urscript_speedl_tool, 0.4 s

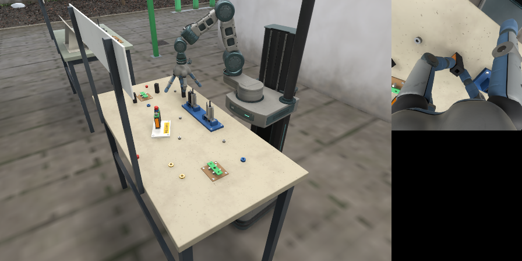R -93 668 1387, 0 100 0, 29 0 -96, 16, tips 0 -17 157, 107 0 152, 0 18 157, -107 0 152. Base. Camera 732, -1 58 81, 100 2 0

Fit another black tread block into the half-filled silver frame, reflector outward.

speedl(in_tool([0.044, 0.008, -0.033, 0.00, 0.00, -0.85]), a=5)
rq_move(253)
set_thumb([0.000, 0.000, 0.000])
set_index([0.005, 0.000, -0.003])
set_middle([0.000, 0.000, 0.000])
set_ring([-0.005, 0.000, -0.004])
set_base([0.000, 0.000, 0.000])
